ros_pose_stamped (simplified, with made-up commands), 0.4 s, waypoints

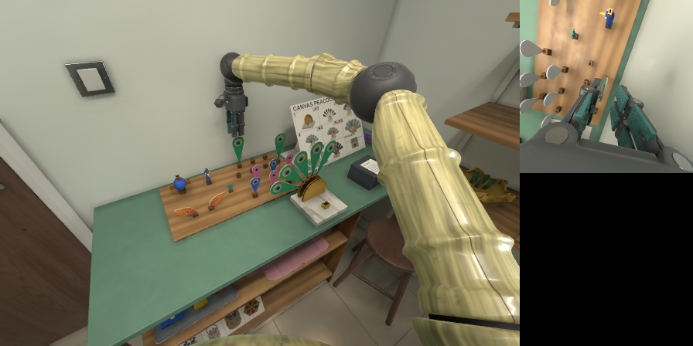R 904 95 200, -3 3 -100, 87 50 -1, 26. Base. Head 0 39. Camera 136 0 596, 78 0 -63, 0 -100 0
pose: {position: {x: 0.9036, y: 0.0954, z: 0.2000}, orientation: {x: -0.501, y: -0.865, z: -0.006, w: 0.019}}
gripper: {position: 0.0260}
base: {forward: 0.0000, left: 0.0000, turn_left: 0.000}
head: {pan: -0.002, tilt: 0.679}

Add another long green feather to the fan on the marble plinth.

pose: {position: {x: 0.9032, y: 0.0947, z: 0.1597}, orientation: {x: -0.501, y: -0.866, z: -0.009, w: 0.016}}
